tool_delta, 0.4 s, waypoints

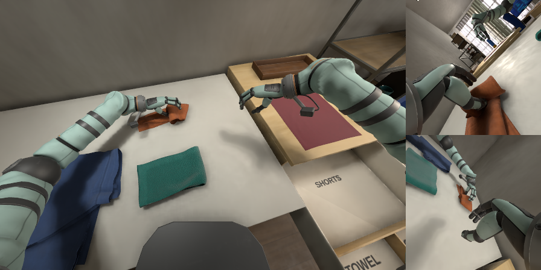R 156 341 324, -25 96 9, -91 -26 31, 30, tips 12 18 104, 18 61 105, 3 61 105. L -122 433 398, 59 79 17, -76 62 -22, 45, tips 13 -11 104, 18 -68 105, 3 -68 105. Base. Head 0 42. Camera 1233, 0 84 54, 100 0 0

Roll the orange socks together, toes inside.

R500500500500500500499t500500500i500500500m500500500 L499506478488500501499t500500500i499500500m500499500 B500500500
